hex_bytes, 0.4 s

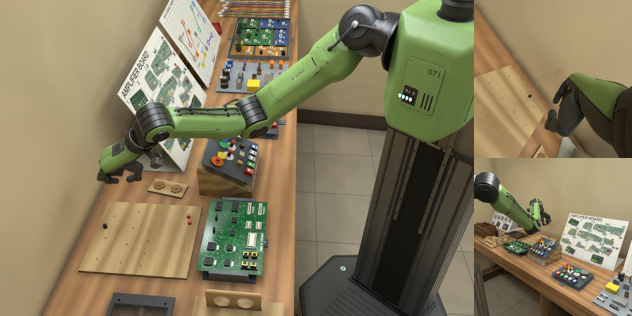R -292 751 814, -2 96 26, -99 1 -11, 8, tips 18 31 106, 18 63 108, 6 44 74, -10 40 66. Base. Camera 894, -1 64 77, 100 2 0

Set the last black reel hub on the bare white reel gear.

8FCAA0A747988106B0EC2800800800800800800800800800800800800800800800
